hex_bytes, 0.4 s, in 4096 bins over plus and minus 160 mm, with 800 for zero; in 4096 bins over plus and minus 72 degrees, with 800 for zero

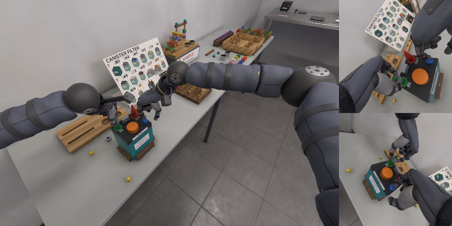R -78 429 397, 0 100 -1, -98 0 18, 17, tips 15 24 124, 15 70 125, 7 43 74, -10 40 66, -22 39 60. L -208 422 374, 0 100 0, 16 0 -99, 11, tips 15 -28 124, 15 -64 125, 7 -44 70, -10 -40 62, -21 -39 56. Base. Head -6 46. Camera 622, 0 72 70, 100 0 0

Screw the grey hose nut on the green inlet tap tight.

800800800800800800D128008008008008008008008008008008008008008008007FF80A80C7F87F4C04FFF7FC7FA7F48038107F48017FF7DF8027F67D37F57F07CC800800800800800
